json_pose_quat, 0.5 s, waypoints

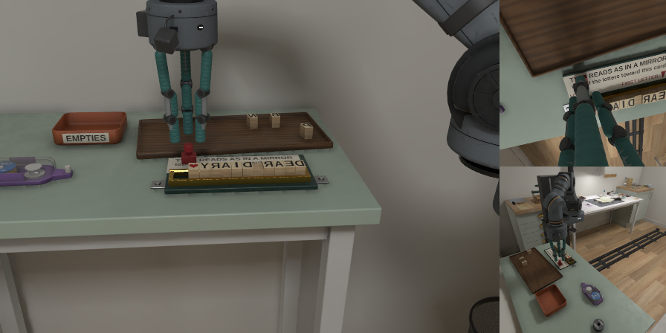R 530 -305 63, 0 0 -100, -87 -48 0, 30. Camera 516 408 342, -11 -89 -43, -99 11 2
{"arm": {"position": [0.530, -0.305, 0.063], "rotation": [0.000, -0.862, 0.508, 0.001], "gripper": 0.030}}

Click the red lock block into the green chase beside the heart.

{"arm": {"position": [0.529, -0.307, 0.049], "rotation": [0.000, -0.861, 0.508, 0.000]}}
